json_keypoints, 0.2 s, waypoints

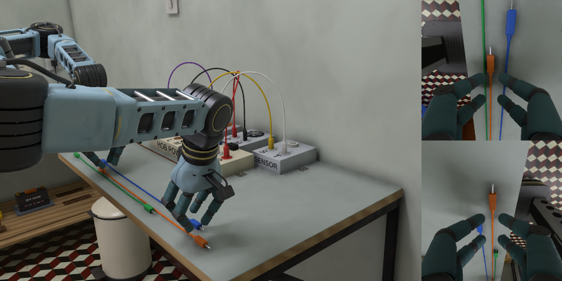R 333 -373 847, 0 31 -95, -100 0 0, 18, tips 18 -17 131, 19 17 131, -19 17 131, -19 -17 131. L 334 49 840, 0 -7 -100, 100 0 0, 18, tips 19 17 131, 19 -16 131, -19 -17 131, -19 17 131. Base. Camera -4 -941 1199, 54 78 -30, 81 -58 -7
{"right": {"points": [333.4, -410.0, 961.2, 352.3, -373.3, 846.9, 314.3, -373.4, 846.9], "thumb": [18.5, -17.0, 131.0], "index": [18.6, 17.1, 131.1], "middle": [-18.6, 17.0, 131.2], "ring": [-18.6, -17.0, 131.2]}, "left": {"points": [334.2, 57.0, 960.1, 352.9, 48.6, 840.4, 315.3, 48.7, 840.4], "thumb": [18.5, 17.2, 130.6], "index": [18.6, -16.5, 130.5], "middle": [-18.6, -16.9, 130.8], "ring": [-18.6, 16.8, 130.8]}, "base": [0.0, 0.0, 0.000]}

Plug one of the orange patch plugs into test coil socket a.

{"right": {"points": [333.7, -410.0, 961.0, 352.7, -373.4, 846.8, 314.6, -373.4, 846.8], "thumb": [18.4, -17.2, 131.5], "index": [18.6, 17.4, 131.4], "middle": [-18.6, 17.3, 131.3], "ring": [-18.6, -17.2, 131.5]}, "left": {"points": [334.4, 58.2, 943.8, 349.1, 49.8, 824.1, 319.5, 49.9, 824.1], "thumb": [18.5, 13.3, 130.6], "index": [18.6, -12.5, 130.5], "middle": [-18.6, -13.0, 130.8], "ring": [-18.6, 12.8, 130.8]}, "base": [-0.1, 0.0, 0.000]}
